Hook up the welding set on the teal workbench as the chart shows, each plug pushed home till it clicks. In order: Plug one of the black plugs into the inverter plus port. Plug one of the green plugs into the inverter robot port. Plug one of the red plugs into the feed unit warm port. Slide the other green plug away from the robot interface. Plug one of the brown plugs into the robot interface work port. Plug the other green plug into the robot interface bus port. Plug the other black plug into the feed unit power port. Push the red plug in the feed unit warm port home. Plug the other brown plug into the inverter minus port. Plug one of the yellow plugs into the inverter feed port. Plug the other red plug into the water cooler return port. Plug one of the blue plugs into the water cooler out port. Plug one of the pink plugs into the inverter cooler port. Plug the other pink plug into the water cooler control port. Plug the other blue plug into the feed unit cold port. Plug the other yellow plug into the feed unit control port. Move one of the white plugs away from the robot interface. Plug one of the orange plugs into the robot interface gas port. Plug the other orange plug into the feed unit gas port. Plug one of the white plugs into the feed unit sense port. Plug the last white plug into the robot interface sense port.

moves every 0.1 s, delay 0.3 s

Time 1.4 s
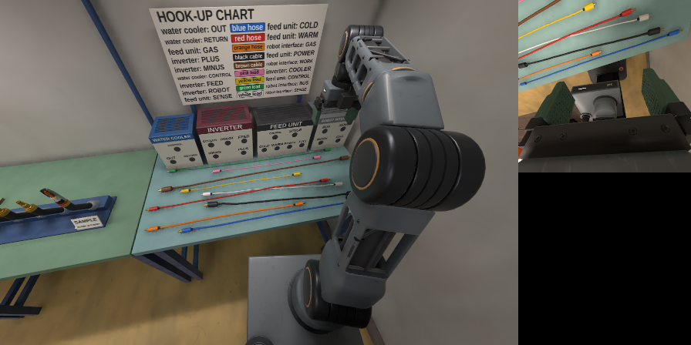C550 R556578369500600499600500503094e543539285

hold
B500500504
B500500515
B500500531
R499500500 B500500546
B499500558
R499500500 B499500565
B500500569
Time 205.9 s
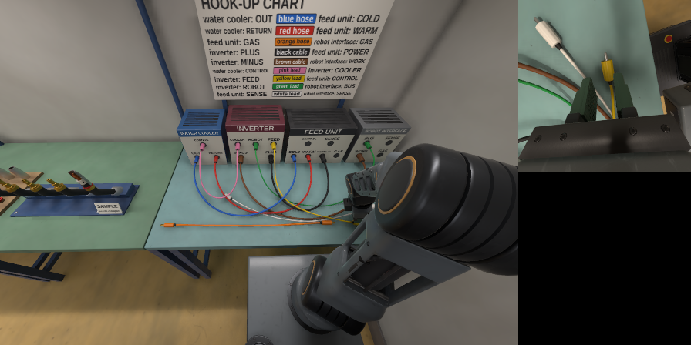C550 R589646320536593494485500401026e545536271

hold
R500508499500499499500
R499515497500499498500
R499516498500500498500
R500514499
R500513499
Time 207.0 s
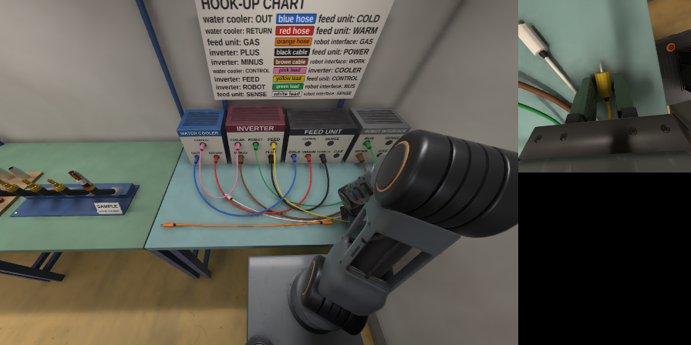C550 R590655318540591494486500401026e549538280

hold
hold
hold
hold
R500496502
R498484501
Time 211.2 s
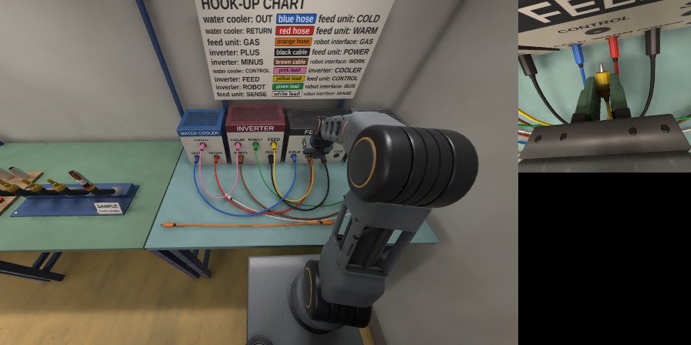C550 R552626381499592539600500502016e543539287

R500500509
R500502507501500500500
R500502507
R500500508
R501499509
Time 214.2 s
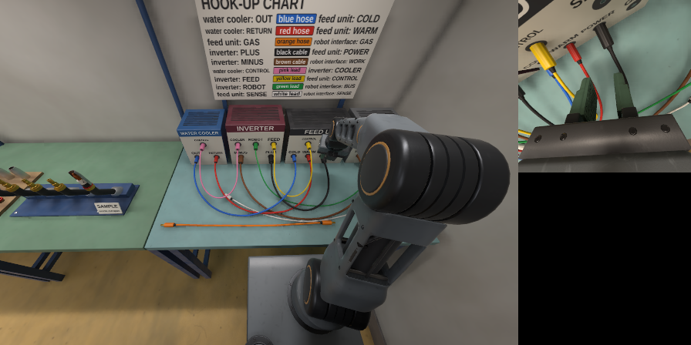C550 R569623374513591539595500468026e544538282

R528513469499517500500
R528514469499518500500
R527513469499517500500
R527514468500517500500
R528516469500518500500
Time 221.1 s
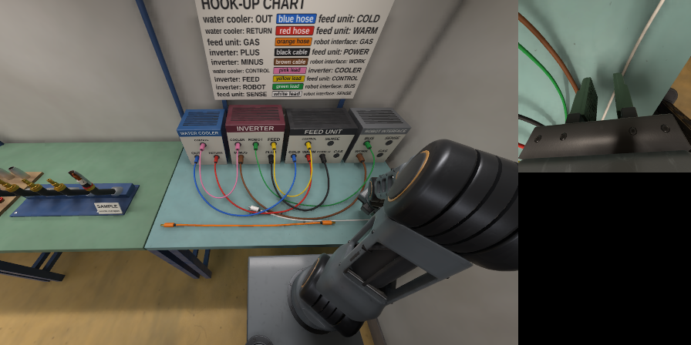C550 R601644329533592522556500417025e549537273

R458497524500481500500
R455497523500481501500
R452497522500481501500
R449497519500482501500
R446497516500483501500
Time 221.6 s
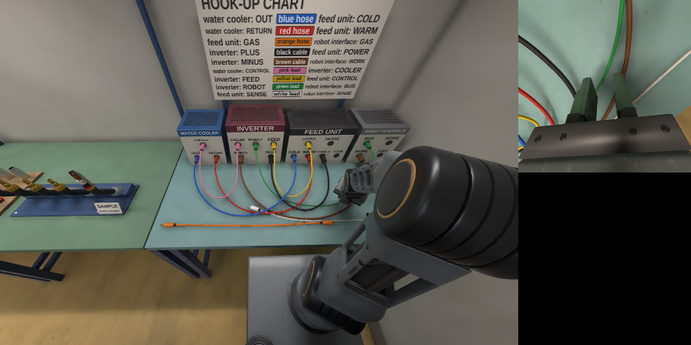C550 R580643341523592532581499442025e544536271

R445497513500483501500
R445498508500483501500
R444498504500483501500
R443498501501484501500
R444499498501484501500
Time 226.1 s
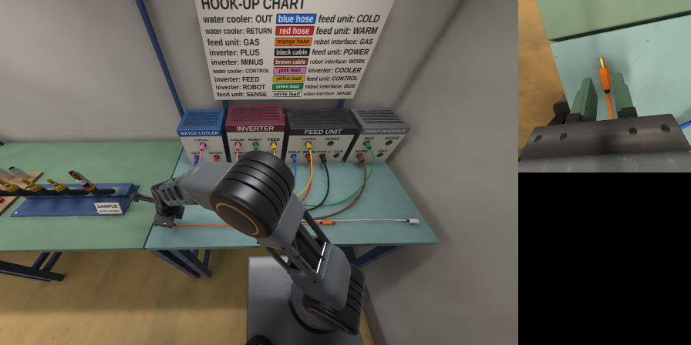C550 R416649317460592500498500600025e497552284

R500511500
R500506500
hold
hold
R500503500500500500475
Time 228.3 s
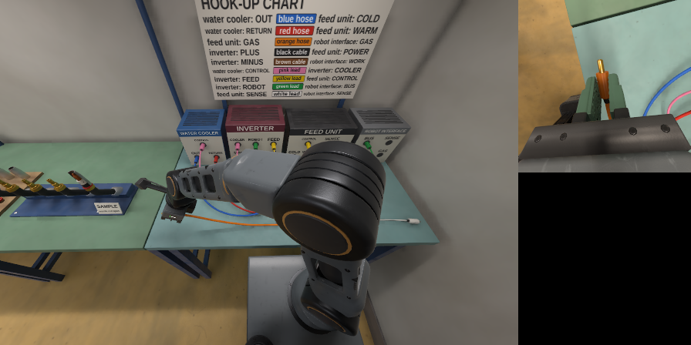C550 R431624313450586503504499600014e518540275

R499445502502509509500
R498445503502509510500
R498446503502508510500
R499445503503508510500
R499444503503508510500
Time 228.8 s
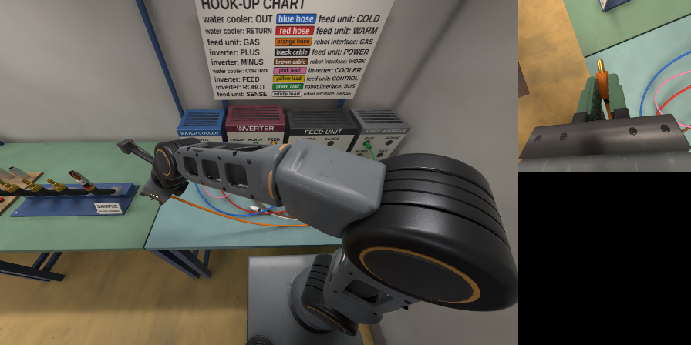C550 R431594314436576514521500598014e533536266

R498445503503508510500
R498445503504508510500
R498445503504507510500
R498444503504507510500
R498445504505507510500
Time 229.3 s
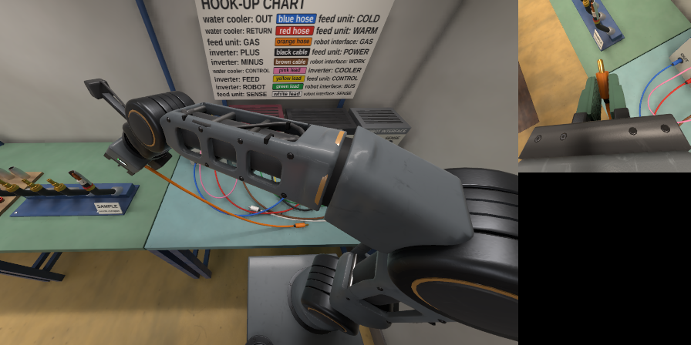C550 R429563316426561528536500593014e541535261

R498446503505507510500
R498445503505507510500
R499446504505507509500
R499451503505506508500
R499458502504505507500
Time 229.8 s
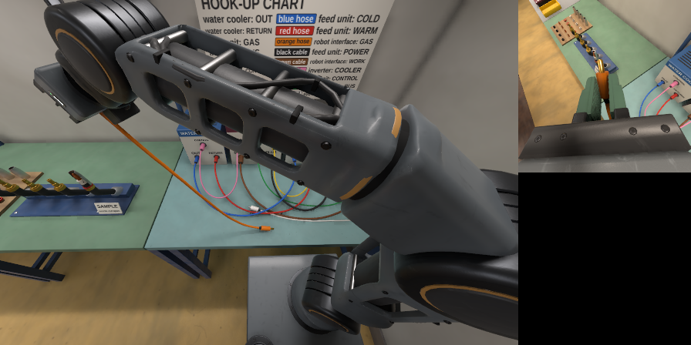C550 R428532318421544543548500588014e541535261

R499468501503503504500
R500477501
R501481500501500501500
R501484500500500501500
R500489500
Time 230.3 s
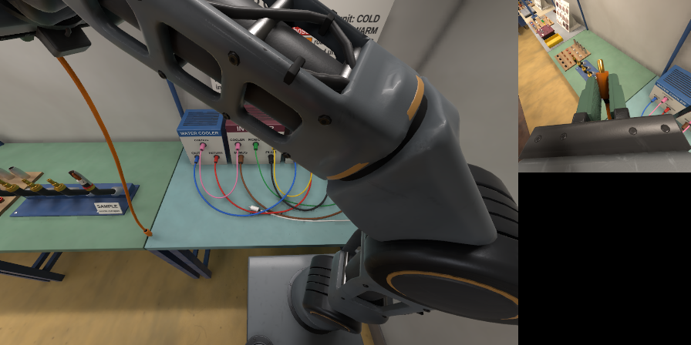C550 R427509319421532553556500583014e535535264

hold
R500500500
hold
hold
hold
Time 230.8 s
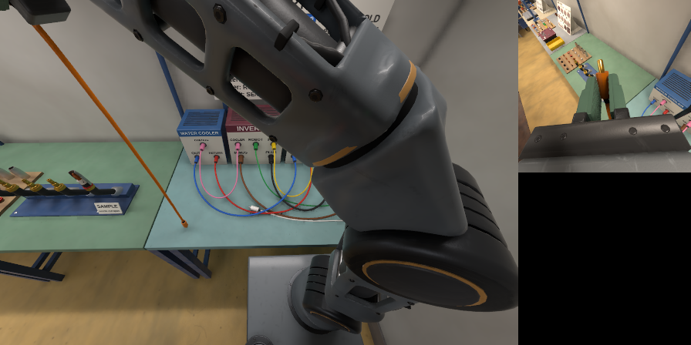C550 R427503319421531553556500583014e532536265

hold
hold
hold
hold
hold
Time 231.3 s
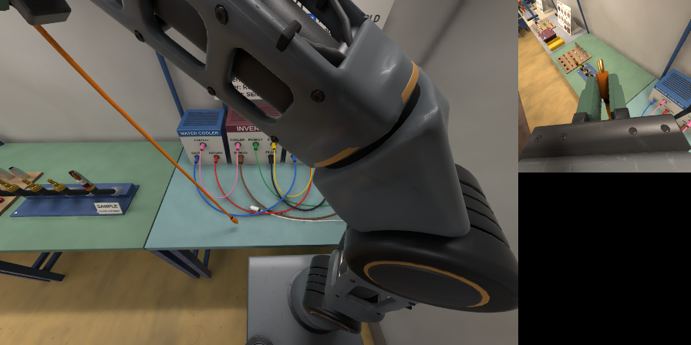C550 R427503319421531553556500583014e532536265

hold
hold
hold
hold
hold
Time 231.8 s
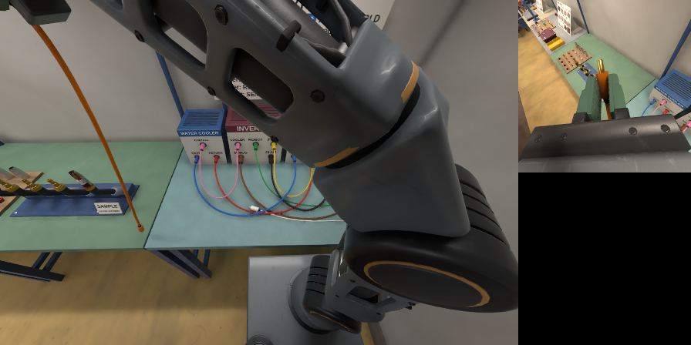C550 R427503319421531553556500583014e532536265

hold
hold
hold
hold
hold
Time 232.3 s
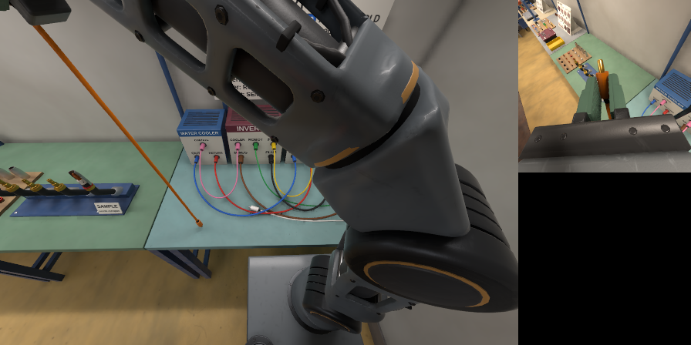C550 R427503319421531553556500583014e532536265

hold
hold
hold
hold
hold
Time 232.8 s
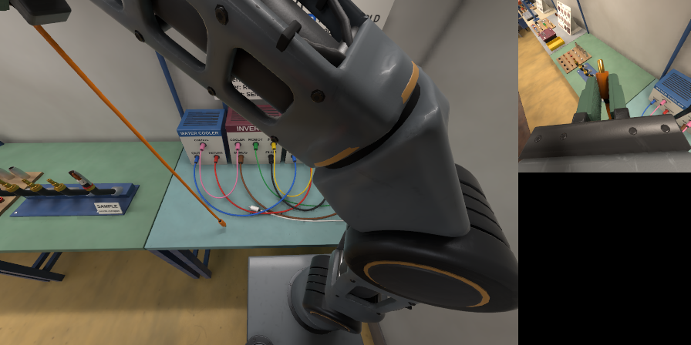C550 R427503319421531553556500583014e532536265

hold
hold
hold
hold
hold
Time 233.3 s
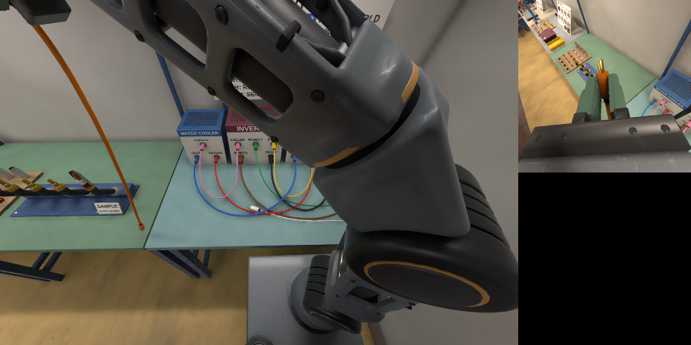C550 R427503319421531553556500583014e532536265

hold
hold
hold
hold
hold
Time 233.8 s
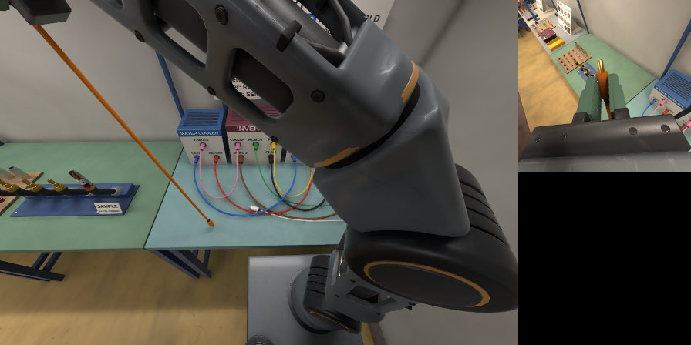C550 R427503319421531553556500583014e532536265

hold
hold
hold
hold
hold
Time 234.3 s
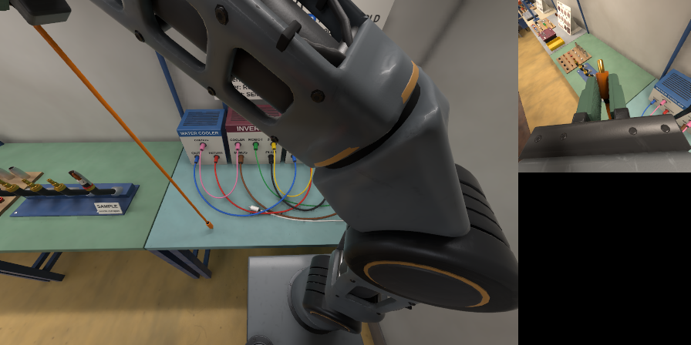C550 R427503319421531553556500583014e532536265

hold
hold
hold
R505511502
R511523504500501500500
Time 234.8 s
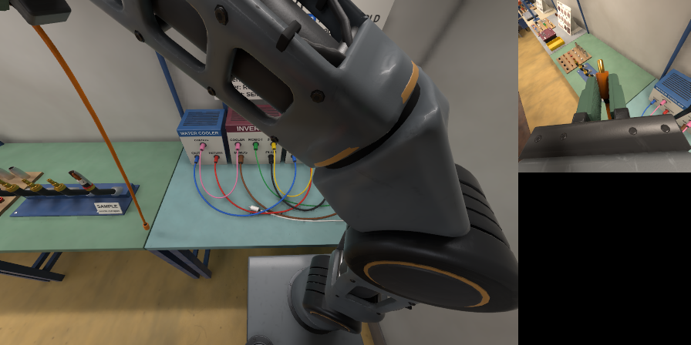C550 R427503319421531553556500583014e532536265

R520528510500502500500
R527528517500504499500
R534527524500506499500
R539524526499507499500
R542524527498508498500
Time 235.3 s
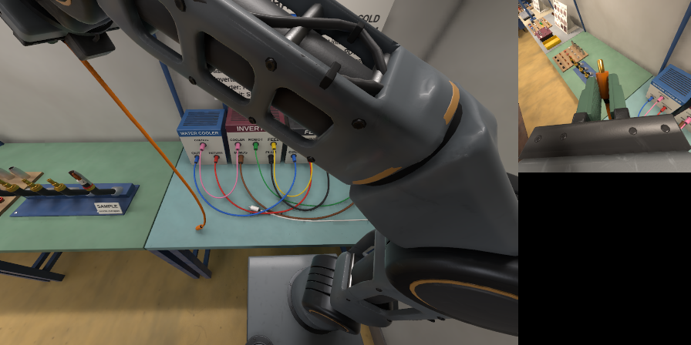C550 R434513323422530555557500582014e540535262

R542524527497509496500
R543525526495511495500
R544525524494513494500
R545525523493514493500
R546525523491514493500
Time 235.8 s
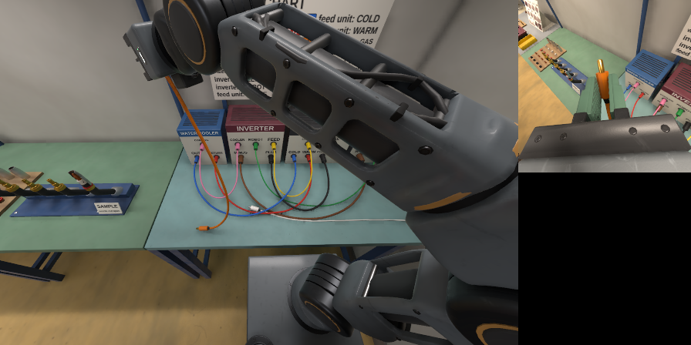C550 R456527337432535564569500573014e550537253

R545525522490515493500
R545525521490515493500
R545525519489515493500
R545525517489515494500
R546526514488514495500
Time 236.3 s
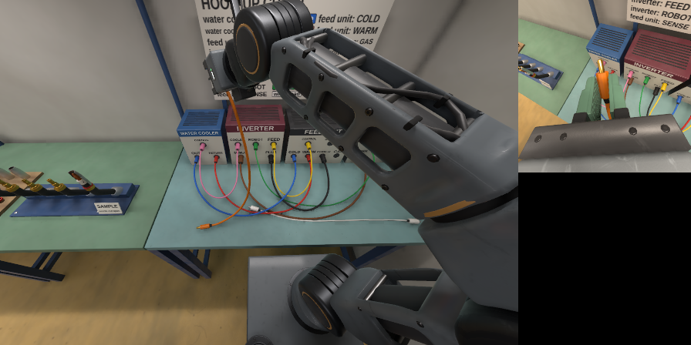C550 R481541349455553572585500553014e551538246

R548526510488514495500
R549525506487513495500
R550526502487513496500
R550526498487512496500
R549524494487511497500
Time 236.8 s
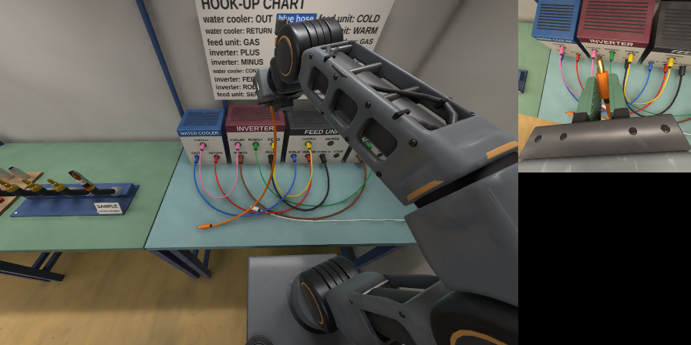C550 R507555357480571567596500529014e546537245

R551522491487510498500
R551519489489509498500
R551515488491507498500
R552511488492505499500
R553507487494503499500
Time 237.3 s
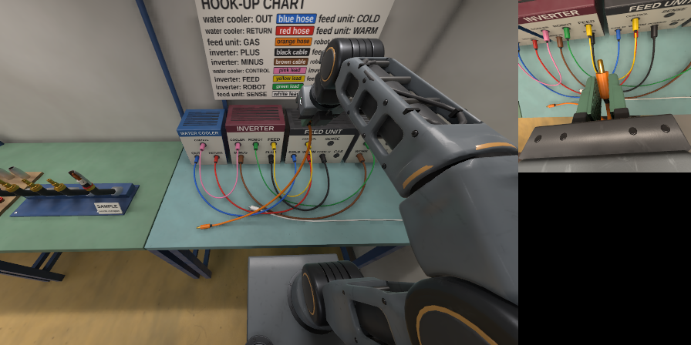C550 R535569354495586551600501509014e541537244

R553503486496501499500
R552501484497500499500
R551500483497500499500
R551499480
R549499478
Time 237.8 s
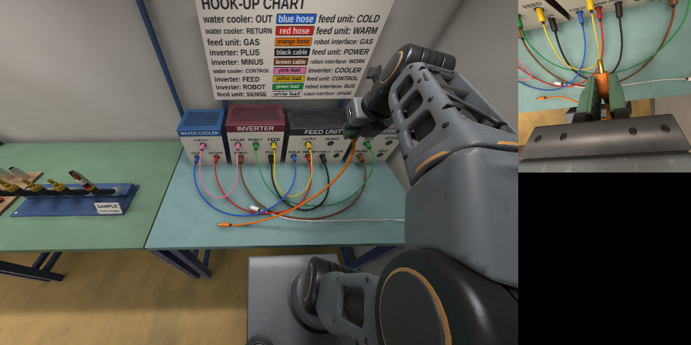C550 R563573346499591542600501502014e534537246

R548500477499500499500
R548499477
R550499479
R550499483
R548500488
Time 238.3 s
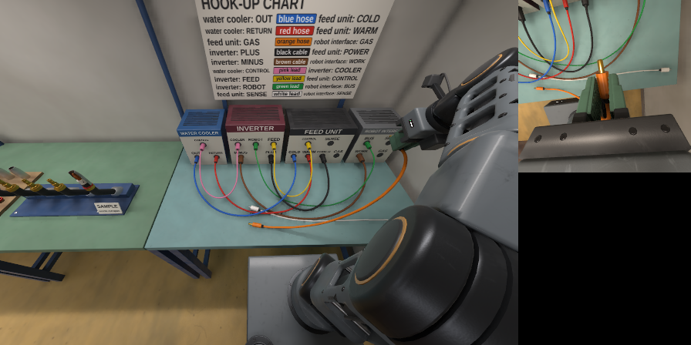C550 R591573335499592540600500502014e532536253

R546500492
R545500495
R544499496
R544500497
R544500498
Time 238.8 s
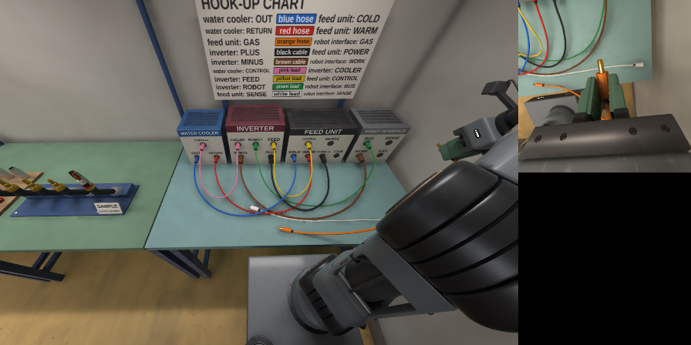C550 R617573327499592540600500502014e542535263

R537500499
R528500499
R515500499
R505500500
hold
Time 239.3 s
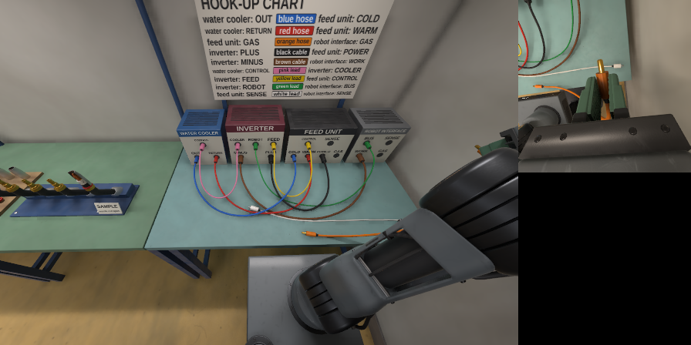C550 R639573325499592540600500502014e561539271

hold
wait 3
R500499501
hold
hold
hold
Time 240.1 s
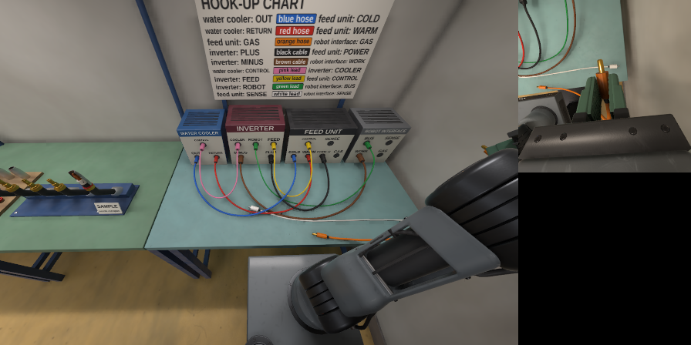C550 R642573325499592540600500502014e565540272

R500491509
R501482520
R503478529
R503478535
R503484540
R502494542
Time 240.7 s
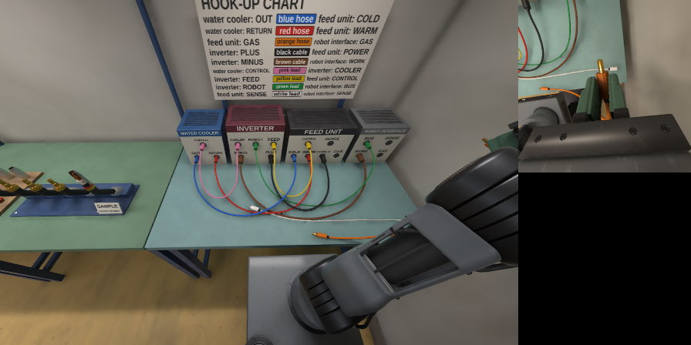C550 R642569330499592539600500502014e567541275

R502514539
R501532533501500500500
R500544525502500500500
R499550520502500500500
R499551517502500500500
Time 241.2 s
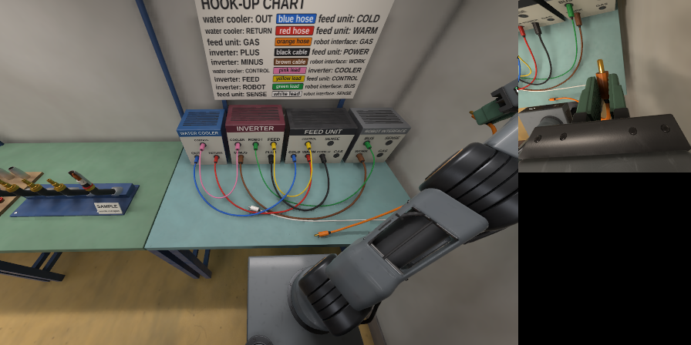C550 R643565351499592539600500502014e578550287

R499553517
R499553517502501500500
R499552517
R499553517
R500552518
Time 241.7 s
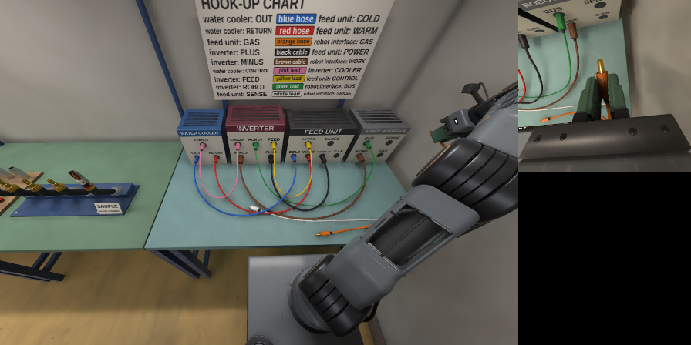C550 R643592363499591542600500502014e576550290

R500553518499500500500
R500551518
R499552519498500499500
R500548519498500499500
R500537519498500500500
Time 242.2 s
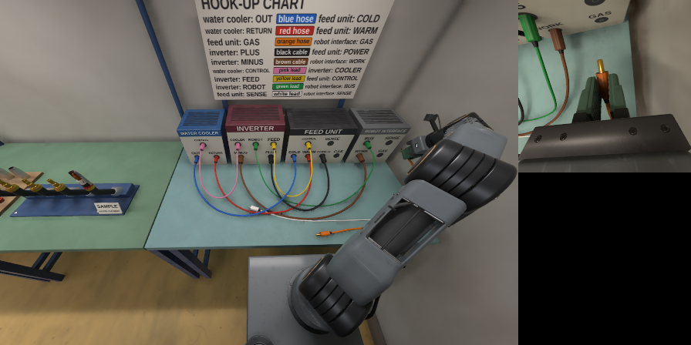C550 R642621372499591542600500502014e580556297

R500523517
R500511510
hold
hold
hold
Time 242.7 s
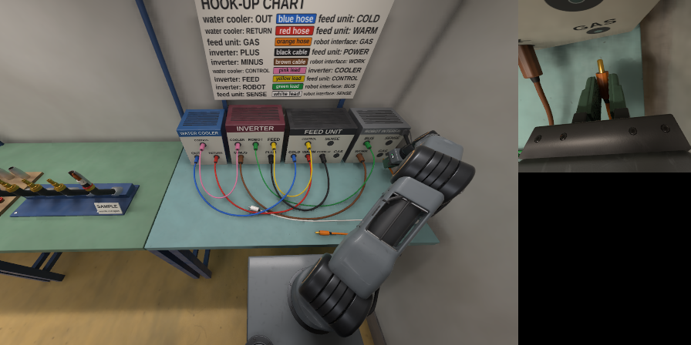C550 R642643383499592539600500502014e585568307

R500500500
hold
hold
R501499506
R502498512500501500500
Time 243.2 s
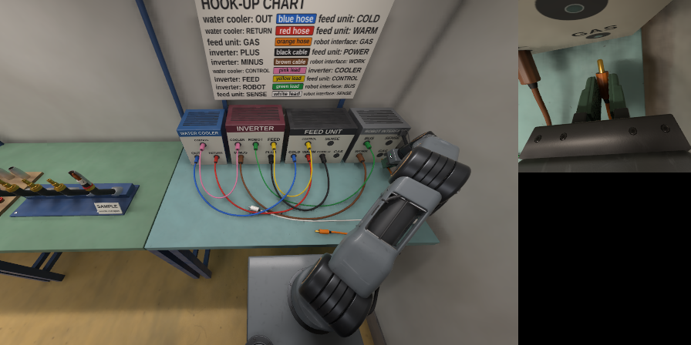C550 R642644383499592539600500502014e585569307

R501499513
R501500509500501500500
R501501507
R500502507
R499501507
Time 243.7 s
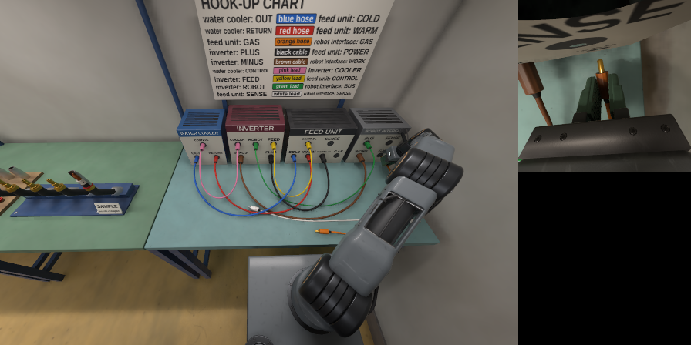C550 R642644387499592539600500501014e586572309

R500500507
R500500510
R500500512
R500500513
R500501514
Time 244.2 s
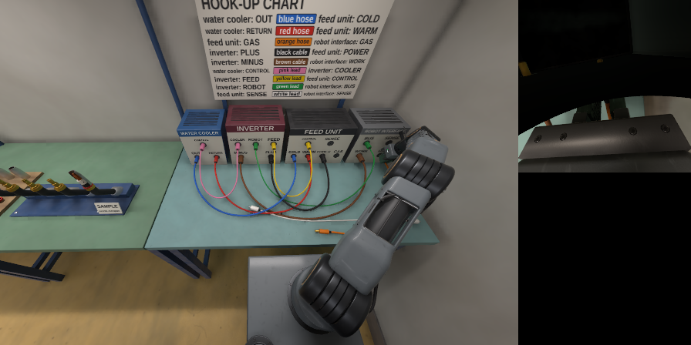C550 R643644391500592539600500501014e587576312

R500501512
hold
R500500510
hold
R499500509
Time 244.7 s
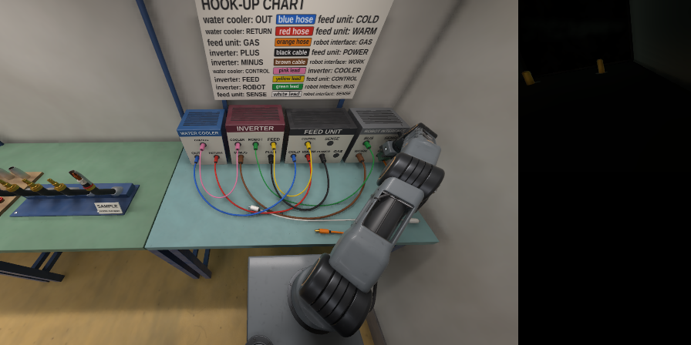C550 R642644395499593538600501501014e587580315

R500501504
R500501498502500499514
R500500497
R500500497
R499500498
hold
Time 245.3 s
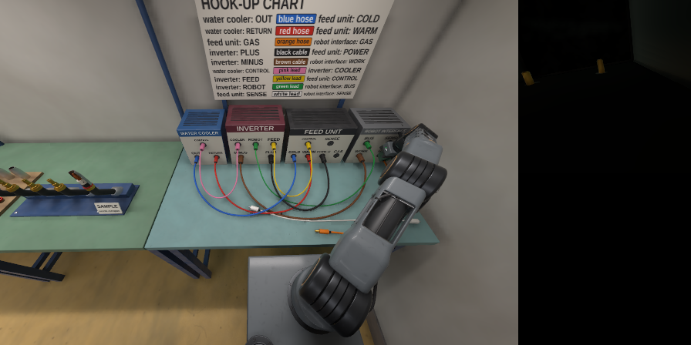C550 R642644394500592539600500501014e587578313

R501499499
R501498498
R500488496
R495476492500498500496
R484470483501493500500
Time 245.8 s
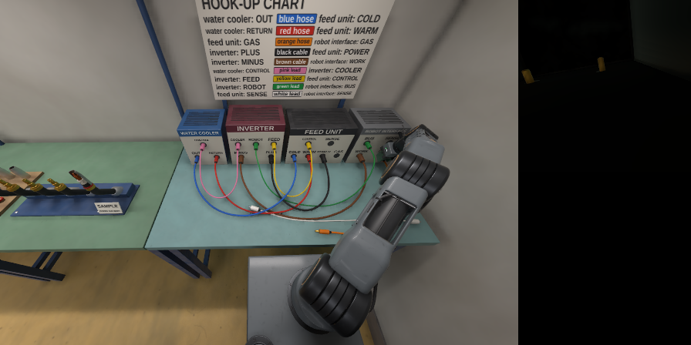C550 R642644393500592539600500501028e587577313

R473468474502487500500
R467471468502483500500
R465477466501482501500
R465491464501482501500
R464503461502481501500
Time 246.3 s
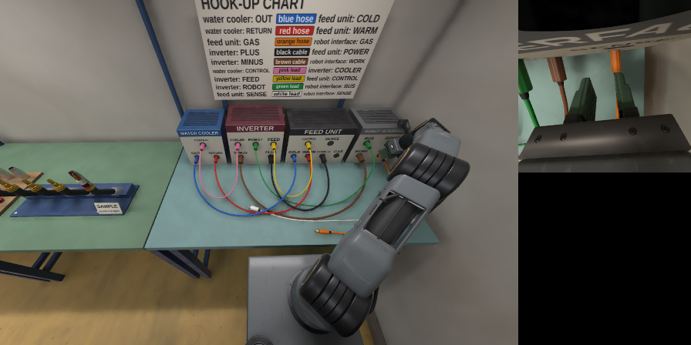C550 R636632386496591541599499511028e581564306

R463509459501480502500
R464511459501481502500
R464512459501481502500
R464512458501481501500
R464512458501481501500
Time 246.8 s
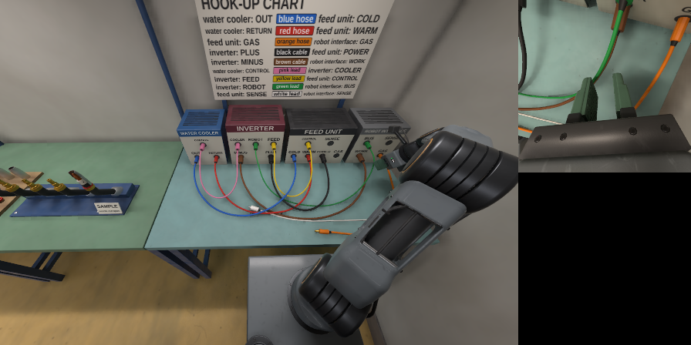C550 R617628365481590540589499545024e570548291

R464511458501481502500
R464512458501481502500
R464512457501481502500
R464512457500481502500
R465512458500481502500
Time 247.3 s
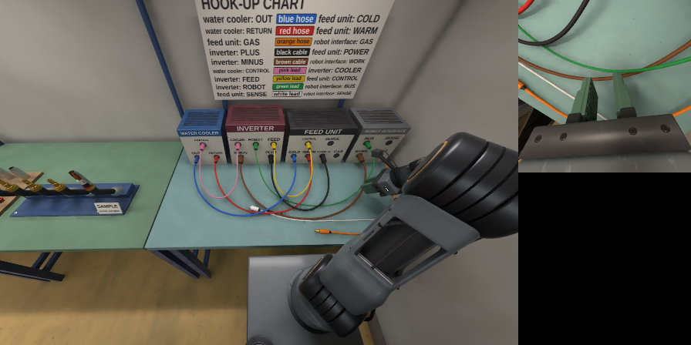C550 R597634342466588533569499573024e561541280

R466512463500481502500
R466512470500481502500
R465512478500480503500
R466511485500481503500
R470509490500484502500
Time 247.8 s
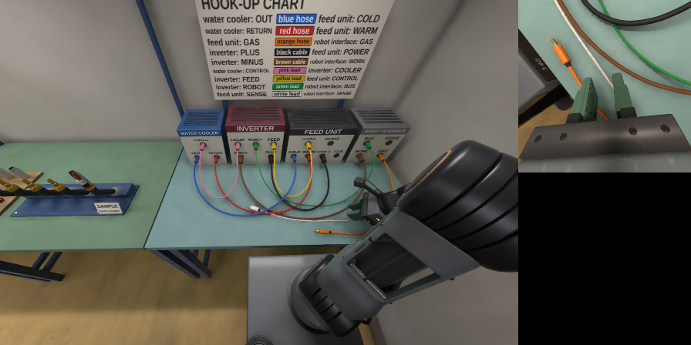C550 R577640320453586521539499592024e553537272

R476506493500489501500
R487503496500494501500
hold
hold
hold
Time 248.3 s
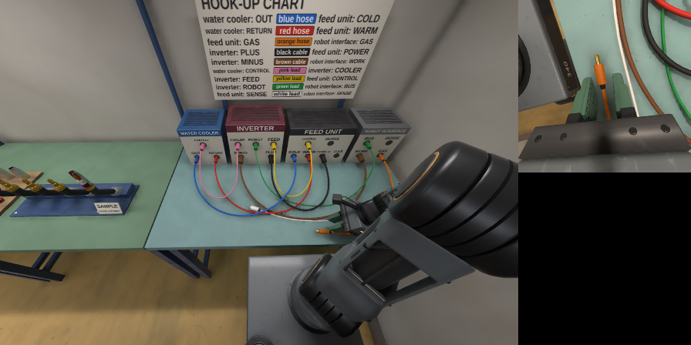C550 R560645311446584505509500600024e550537271

R499505499500497499504
R498511498500493499500
R497514497500492500500
R498515497500493500500
R499515499500495499500
